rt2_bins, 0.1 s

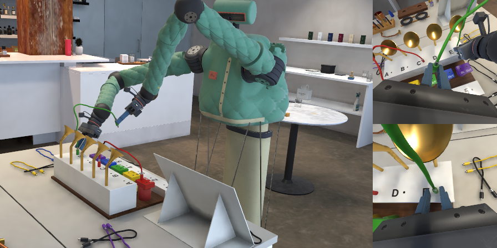R 784 -305 157, 64 11 -76, 18 -98 1, 23. L 661 -161 302, 75 -13 -65, -41 -85 -31, 12. Base. Camera 1687 1411 780, -66 -71 -25, -74 67 6

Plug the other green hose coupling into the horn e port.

0 123 127 136 128 128 128 201 126 129 123 122 126 138 255 128 128 128
